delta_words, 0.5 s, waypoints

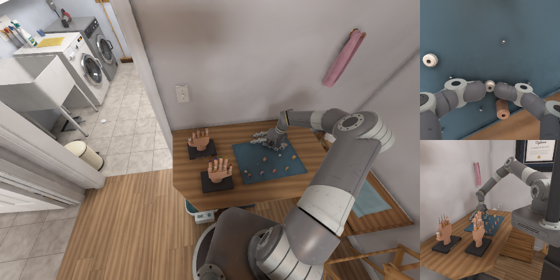R 403 864 572, -3 100 1, -90 -3 44, 9, tips 0 -17 158, 30 125 157, 0 15 161, -30 124 157. Base. Head 20 54. Camera 879, 0 81 59, 100 0 0

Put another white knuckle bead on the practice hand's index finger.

R up 10 close 9t500502498i500490508m500495496r500490508 B500500500
